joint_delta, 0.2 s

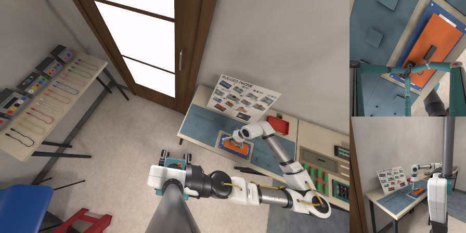R joints 83 96 -82 124 -92 86 44, 343 -394 21, 0 0 -100, -96 26 0, 18, tips 0 -15 167, 14 8 167, -14 8 167. Torso joints 272. Base. Camera 121 -2 948, 36 6 -93, 15 -99 -1

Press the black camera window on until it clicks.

R500500500500500500500492t500505500i496498500m504498500 B500500500
